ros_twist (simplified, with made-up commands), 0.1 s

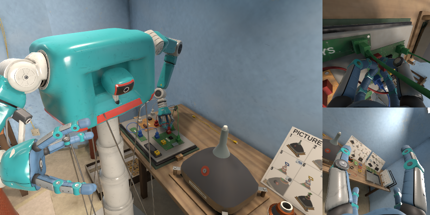R 439 -318 537, 53 84 -7, 85 -53 1, 126, tips 0 -73 123, 72 0 123, 0 72 123, -72 0 123. L 12 403 66, 51 -25 -83, 79 51 33, 8, tips 0 18 123, 7 0 117, 0 -3 116, -21 0 123. Base. Camera 742 -454 801, -59 65 -47, 74 67 0

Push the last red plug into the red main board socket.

right_twist: {linear: {x: 0.000, y: 0.000, z: 0.000}, angular: {x: 0.00, y: 0.00, z: 0.00}}
right_gripper: {position: 0.126}
right_thumb: {thumb_x: 0.000, thumb_y: 0.000, thumb_z: 0.000}
right_index: {index_x: 0.000, index_y: 0.000, index_z: 0.000}
right_middle: {middle_x: 0.000, middle_y: 0.000, middle_z: 0.000}
right_ring: {ring_x: 0.000, ring_y: 0.000, ring_z: 0.000}
left_twist: {linear: {x: 0.007, y: 0.009, z: 0.002}, angular: {x: 0.00, y: 0.00, z: 0.00}}
left_gripper: {position: 0.000}
left_thumb: {thumb_x: 0.000, thumb_y: -0.026, thumb_z: -0.025}
left_index: {index_x: -0.034, index_y: 0.000, index_z: -0.039}
left_middle: {middle_x: 0.000, middle_y: 0.034, middle_z: -0.035}
left_ring: {ring_x: 0.034, ring_y: 0.000, ring_z: -0.044}
cmd_vel: {linear: {x: 0.000, y: 0.000}, angular: {z: 0.00}}
